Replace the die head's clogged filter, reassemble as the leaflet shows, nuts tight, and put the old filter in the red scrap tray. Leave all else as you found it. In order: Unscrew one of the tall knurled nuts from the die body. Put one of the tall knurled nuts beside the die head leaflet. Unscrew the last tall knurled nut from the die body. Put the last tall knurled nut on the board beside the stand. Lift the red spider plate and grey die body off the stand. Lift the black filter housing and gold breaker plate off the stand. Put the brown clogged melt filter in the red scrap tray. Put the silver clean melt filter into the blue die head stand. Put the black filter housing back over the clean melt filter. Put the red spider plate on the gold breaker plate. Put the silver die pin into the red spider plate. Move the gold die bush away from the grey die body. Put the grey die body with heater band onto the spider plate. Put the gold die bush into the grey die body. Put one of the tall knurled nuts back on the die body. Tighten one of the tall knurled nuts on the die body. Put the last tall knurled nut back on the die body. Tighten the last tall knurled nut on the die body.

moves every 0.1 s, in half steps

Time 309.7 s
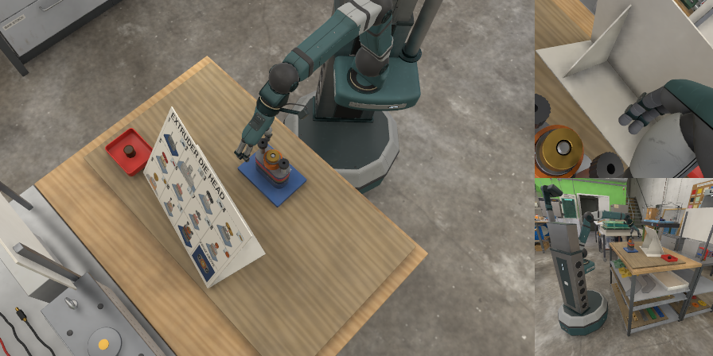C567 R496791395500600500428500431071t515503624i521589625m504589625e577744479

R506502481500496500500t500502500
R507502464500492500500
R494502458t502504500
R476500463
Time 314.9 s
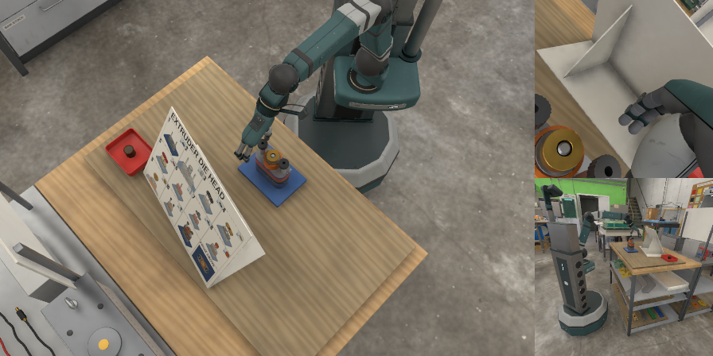C567 R496792395500600500428500430074t512500624i521589625m504589625e577745479

Rt504503501
R500500500t503504500
R501500496
R507500480500496500500t501502500
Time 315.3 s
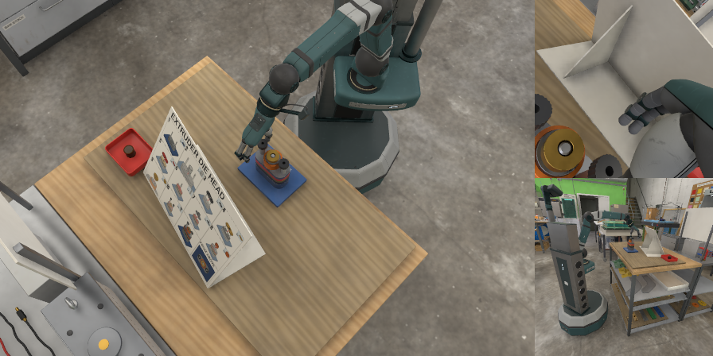C567 R496792395500600500428500430072t514502624i521589625m504589625e578744479

R510498464500494500500
R494500458t502505501
R473500464
R459502480500502500500t499507501
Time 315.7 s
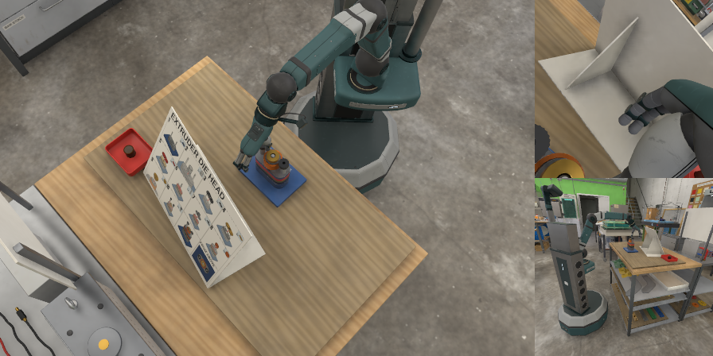C567 R494791387500600500430500429073t519501624i521589625m504589625e574747474

R455502503500506500500t497508501
R464500527499508502500t493507500
R478500541499506502500t489508500
R499500547502504501500t481507501
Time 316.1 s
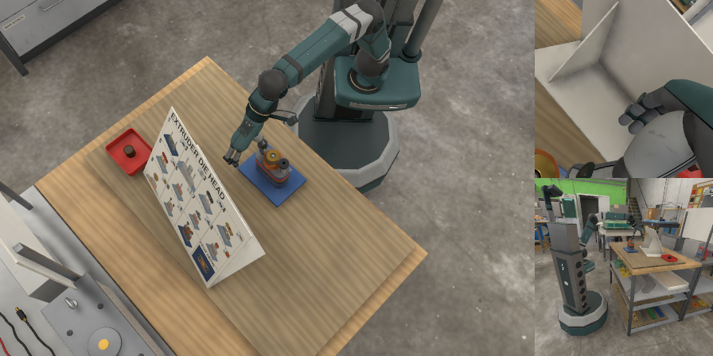C567 R488791392501600499425500434064t541510622i521589625m504589625e571748474

R520500541t471503501
R541502522502492501500t468492501
R555506500502488501500t476481499
R540502487t492486499
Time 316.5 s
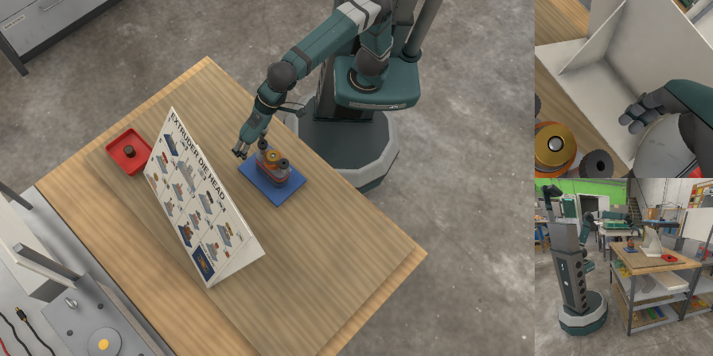C567 R495792396500600500427500431066t505508623i521589625m504589625e577745480

R515502492t498491499
Rt507496501
Rt510500501
hold
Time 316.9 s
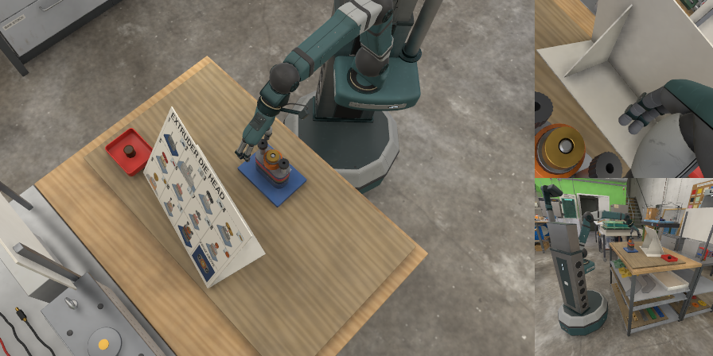C567 R496792396500600500428500431071t512503624i521589625m504589625e578744480

hold
R503498503503492505500t502506500i500495500m500495500
R509500505508484509500
R512500508508478512500t501506500m500495500
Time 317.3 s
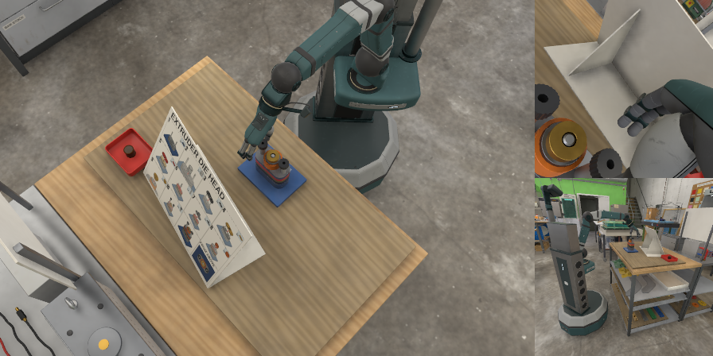C567 R497792397496600503434499425062t515508624i521585625m504585625e579744481

R515500507511476515500t501505500i500495500m500495500
R516500509511474515500t500505500i500495500m500495500
R516502509511474515500t500505500i500495500m500495500
R512500508510478513500t500505500i500495500m500495500
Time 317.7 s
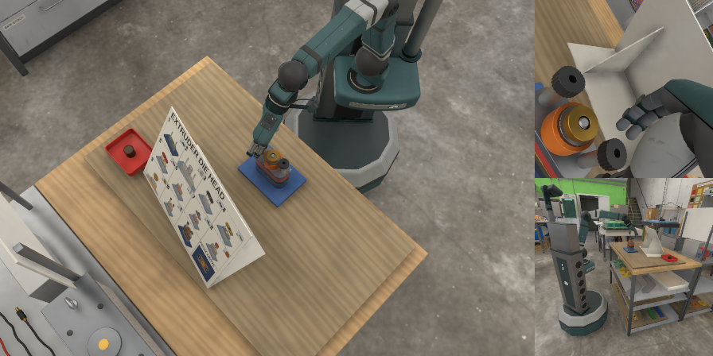C567 R500792399483598509449499414051t515513624i521580625m505579625e582743483

R509500505508484509500t500504500i500495500m500495500
R506500502505490504500t500504500i500495500m500495500
Rt500504500i500495500m500496500
Rt500504500i500495500m500496500
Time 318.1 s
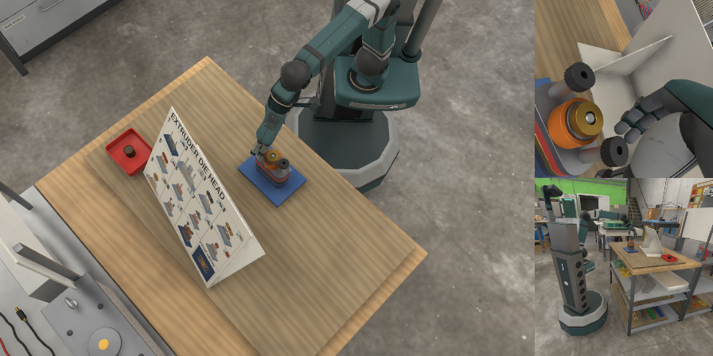C567 R501792399480597511454500411041t515518624i521574625m505574625e583742484

R500500500500500500500t500504500i500495500m500496500
Rt500504500i500495500m500496500
Rt500504500i500495500m500496500
Rt500504500i500495500m500496500
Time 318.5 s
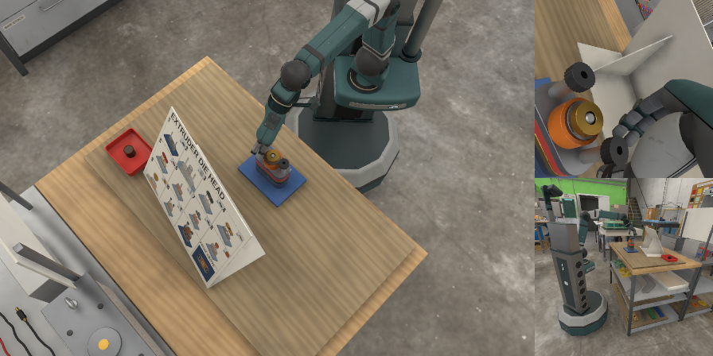C567 R501792399479597511454500411031t515522624i521568626m505569625e583742484

Rt500504500i500494500m499496500
Rt500504500i500494500m499496500
R499500502498502499500t500504500i500500499m500496500
R499500502497512492500t500504500i500500499m500496500
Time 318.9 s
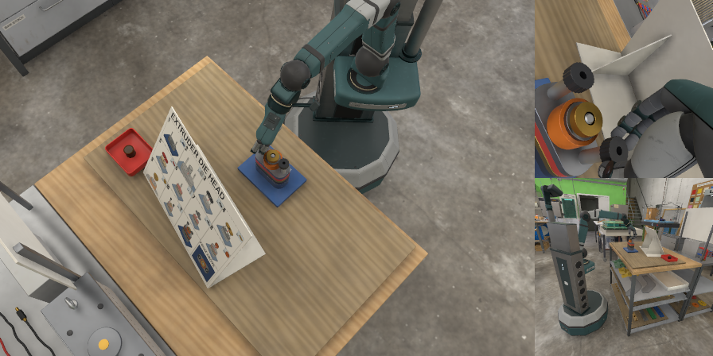C567 R500792399481598510453500412024t515526624i521566626m504564625e583742484

R497500503492522485500t500499500m500495500
R496500502489528482500t500505499i499494499m500499499
R496500502487530484500t502518495i499486497m500495498
R497500503487530484500t504530489i499479493m501491496
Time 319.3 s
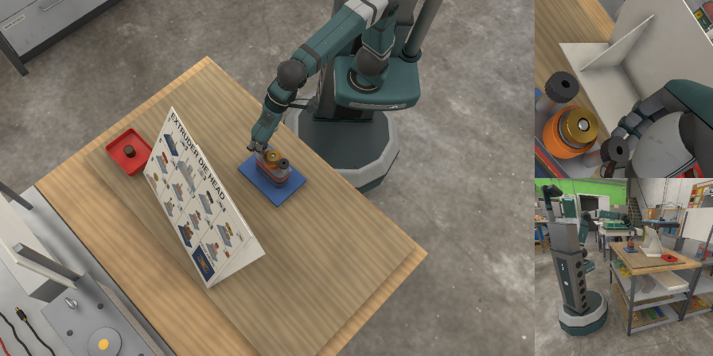C567 R500792399494600505436500423021t513527624i521564625m504563625e582743483

R496498505486530485500t505533487i499479492m501490496
R496498505485530487500t507533487i499478491m501488495
R496498505485530487500
R496500505485530487500t510532487
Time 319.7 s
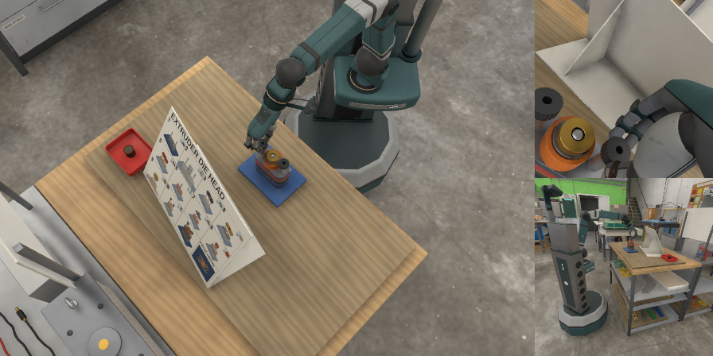C567 R500792399505600494421500439019t509529624i524562625m505564625e582743484

R498500506484530488500t512532487
R498500506482530490500
R498500506482528490500
R498500506488518492500t514532487i496480492
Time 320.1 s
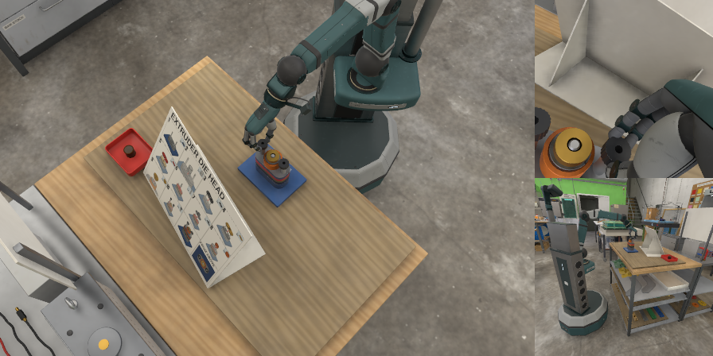C567 R500792399510598480411500455019t509529623i524562625m505564625e584742486

hold
Rt516532487
hold
Rt512525492i498483494m500490497
